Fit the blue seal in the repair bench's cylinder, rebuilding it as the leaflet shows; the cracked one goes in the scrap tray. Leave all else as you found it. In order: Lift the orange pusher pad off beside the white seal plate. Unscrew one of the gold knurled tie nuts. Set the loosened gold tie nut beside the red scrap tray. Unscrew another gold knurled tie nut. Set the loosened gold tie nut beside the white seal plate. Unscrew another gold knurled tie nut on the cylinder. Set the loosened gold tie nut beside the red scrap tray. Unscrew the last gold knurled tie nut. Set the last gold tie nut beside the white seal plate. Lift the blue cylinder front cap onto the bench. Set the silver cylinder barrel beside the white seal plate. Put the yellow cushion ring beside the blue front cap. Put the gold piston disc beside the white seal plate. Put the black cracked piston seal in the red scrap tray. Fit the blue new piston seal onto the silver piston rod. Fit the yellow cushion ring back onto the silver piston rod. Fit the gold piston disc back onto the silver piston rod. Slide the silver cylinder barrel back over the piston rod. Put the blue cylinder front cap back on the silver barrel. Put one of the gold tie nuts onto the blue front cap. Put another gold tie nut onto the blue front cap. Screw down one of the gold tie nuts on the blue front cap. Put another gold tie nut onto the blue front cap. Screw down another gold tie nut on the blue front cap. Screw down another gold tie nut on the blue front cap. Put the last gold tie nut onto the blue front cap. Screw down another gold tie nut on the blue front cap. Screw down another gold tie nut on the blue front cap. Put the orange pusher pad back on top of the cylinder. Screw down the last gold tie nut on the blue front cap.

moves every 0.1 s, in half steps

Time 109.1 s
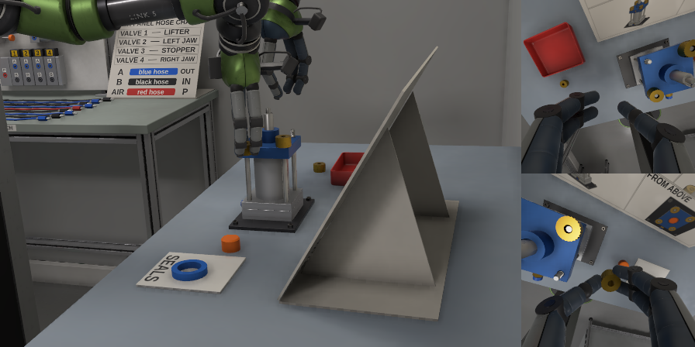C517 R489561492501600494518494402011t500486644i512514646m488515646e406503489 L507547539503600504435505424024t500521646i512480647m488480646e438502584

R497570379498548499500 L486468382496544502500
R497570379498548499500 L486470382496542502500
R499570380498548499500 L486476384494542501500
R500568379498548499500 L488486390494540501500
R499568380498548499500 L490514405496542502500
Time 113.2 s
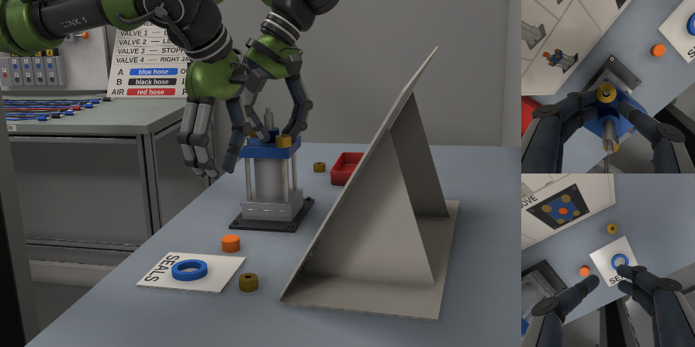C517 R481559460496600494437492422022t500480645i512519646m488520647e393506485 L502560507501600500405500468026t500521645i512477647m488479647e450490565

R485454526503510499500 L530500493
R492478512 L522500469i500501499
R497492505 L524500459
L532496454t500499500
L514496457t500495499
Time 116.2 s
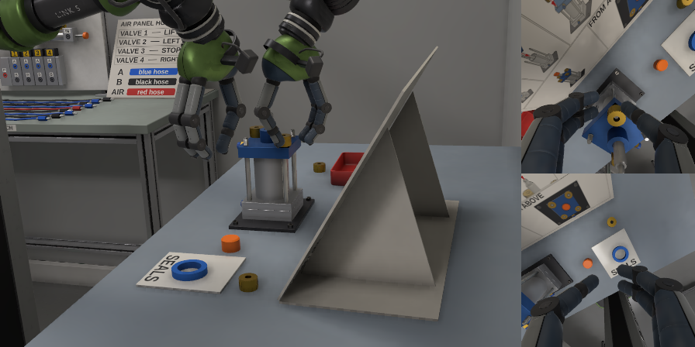C517 R479553463496600495434493425023t500479645i512520646m488520647e391507486 L508560499500600500405500468027t500523646i512480647m488480647e460478557

L457498496t500493498
L452498531t500498500
L464496556t500501500
L479496562
L506498549
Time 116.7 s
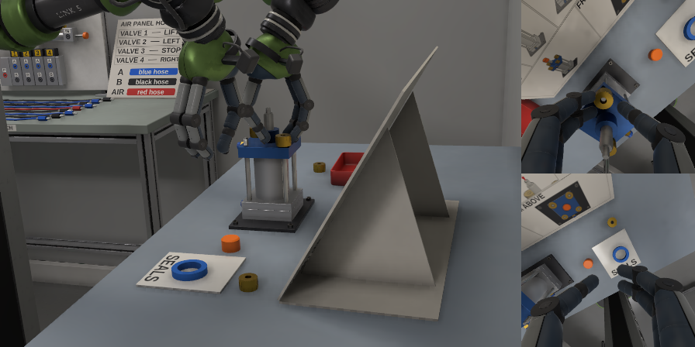C517 R479553463496600495434493425023t500479645i512520646m488520647e391507486 L502560506501600500405501468026t500521645i512476647m488479647e451489563

L527500529
L529500495i500504499
L522500469i500501500
L524500459
L532496454
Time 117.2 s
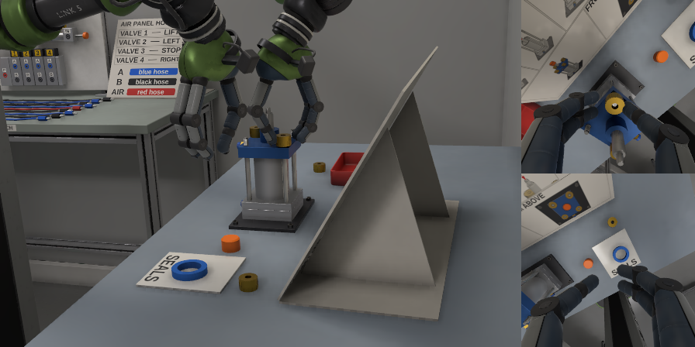C517 R479553464496600495434493425023t500479645i512520646m488520647e391507486 L506560504500600500405500469030t500527646i512480647m488480647e456484561

L514496457t500495500
L479496465t500491499
L457498496t500492499
L454498527t500498500
L475496539t500501500
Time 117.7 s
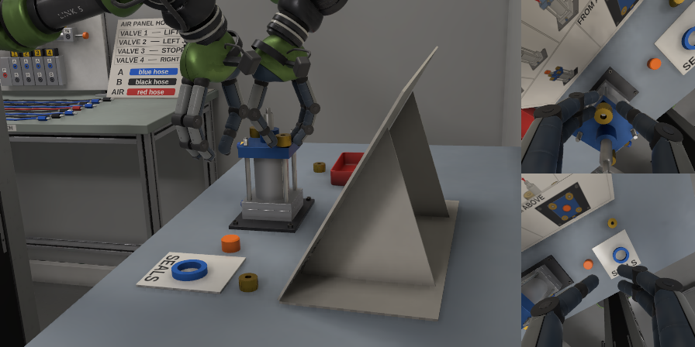C517 R480553463495600495434493425023t500479645i512520646m488520647e391507486 L503560500501600500405501468024t500519646i512480647m488476648e454484559

L492498531
L505498515
hold
hold
hold
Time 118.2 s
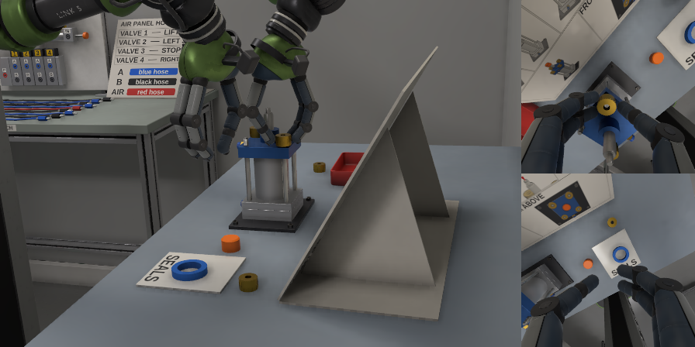C517 R479553463495600495434493425023t500479645i512520646m488520647e391507486 L504560503500600500405500468024t500521646i512480647m488480647e453486561

hold
hold
hold
hold
L496500502
hold
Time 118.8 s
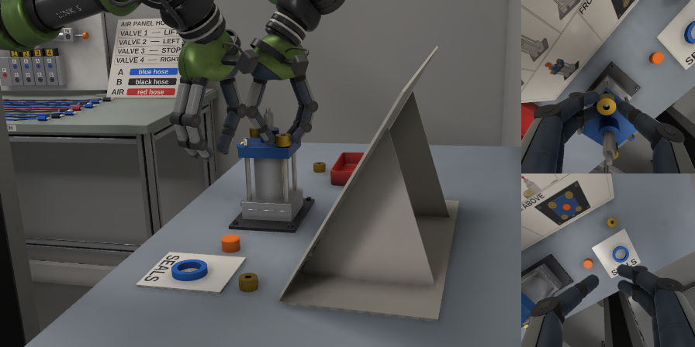C517 R479553463496600495434493425023t500479645i512520646m488520647e391507486 L504560503500600500405500468024t500521646i512480647m488480647e453486561

hold
hold
hold
L496496507
L489496521
L484498535
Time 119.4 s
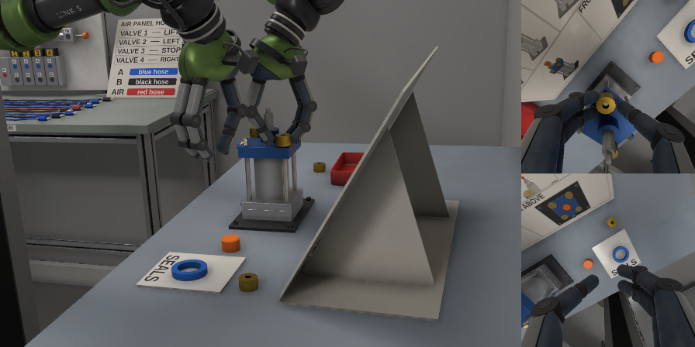C517 R479553463496600495434493425023t500479645i512520646m488520647e391507486 L503560504500600500405500468024t500521646i512480647m488480647e452487562

L499498535
L519498522
L527498496
L520498472
L524500459
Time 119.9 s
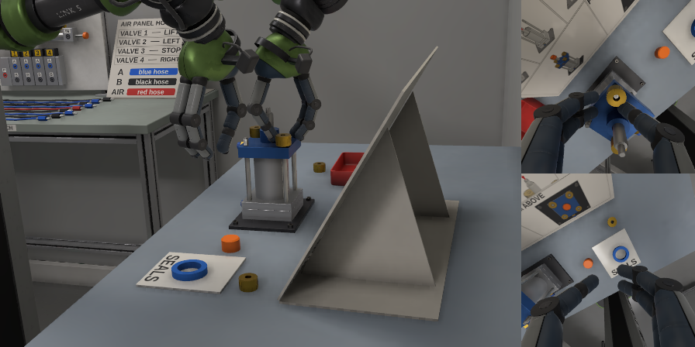C517 R479553464496600495434493425023t500479645i512520646m488520647e391507486 L505560507500600500405500468025t500522646i512480647m488480647e454487563

L532496454
L512496455t500496499
L479496465t500492498
L456500495t500493498
L452498531t500498500
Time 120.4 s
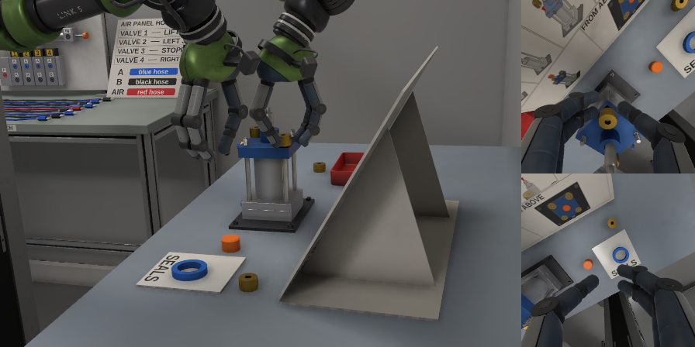C517 R480554463495600495434493425023t500479645i512520646m488520647e391507486 L505560498500600500405500468024t500520645i512480647m488480647e456482557

L465496558t500501500
L479496565
L506498549m500505498
L525500528m500502499
L529500495i500504499
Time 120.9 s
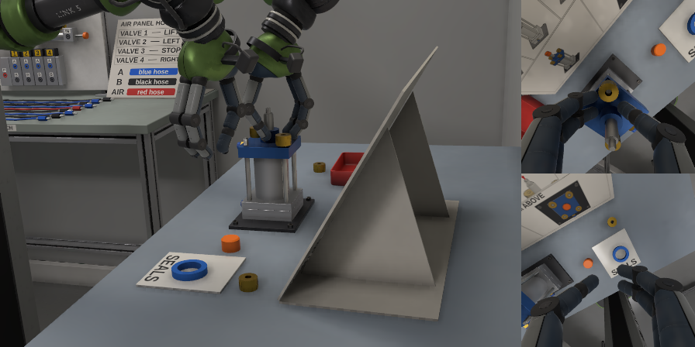C517 R479553464496600495434493425023t500479645i512520646m488520647e391507486 L503559508500600500405500468025t500521645i512479647m488480646e451489565

L522500469i500501499
L525500457
L531496456m500499500
L511496457
L479496465t500492499i500500501
